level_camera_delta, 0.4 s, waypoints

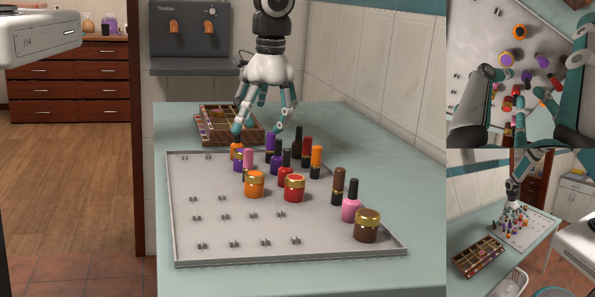R 99 278 974, 0 100 1, 96 0 -28, 49, tips 0 -33 146, 113 -36 129, 19 27 146, -19 27 147, -113 -37 129. Base. Camera 394, 1 33 94, 100 -3 0

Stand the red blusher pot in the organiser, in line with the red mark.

R549515360499520500500t500499500i500500500m500500500r500500500l500500500 B500500500
